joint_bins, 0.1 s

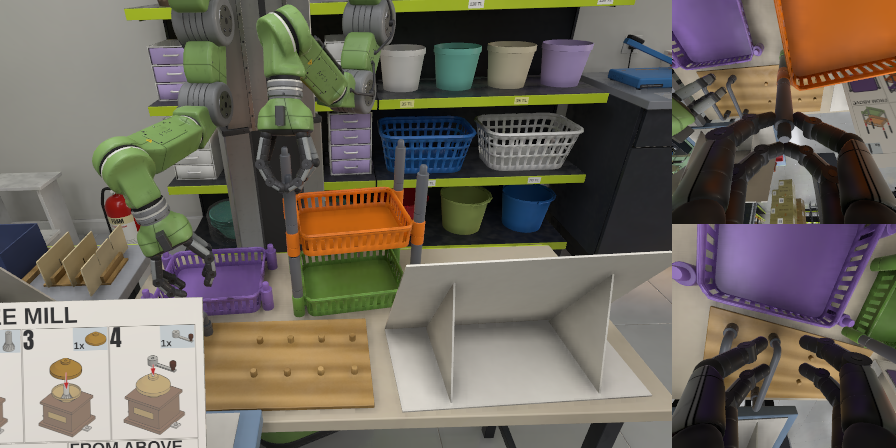R joints 34 -31 36 87 155 118 18, 329 -290 112, 10 25 -96, 0 97 25, 34, tips 18 -25 146, 18 25 146, -18 25 147, -18 -25 147. L joints -49 -11 37 100 121 136 56, 382 -101 296, 31 -16 -94, 47 88 1, 15, tips 19 15 145, 18 -16 145, -18 -5 142, -18 5 142. Torso joints 827. Base. Camera 1055 -283 613, -80 33 -50, 39 92 -3

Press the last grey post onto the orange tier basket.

128 128 128 128 128 128 128 70 128 128 128 128 128 128 128 128 128 128 128 128 128 128 126 128 130 126 130 5 128 139 131 128 113 134 128 118 134 128 138 134 128 128 128 128
